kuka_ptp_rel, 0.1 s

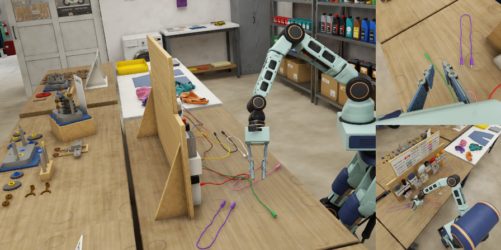R joints 9 47 45 108 3 22 -76, 447 367 124, -2 57 -82, 100 9 3, 28. Torso joints 359. Base. Camera 365 1752 855, 22 -91 -34, -97 -20 -10

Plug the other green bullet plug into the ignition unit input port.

PTP_REL {A1 -2.52, A2 1.90, A3 0.03, A4 -2.56, A5 -1.18, A6 2.42, A7 -0.84}
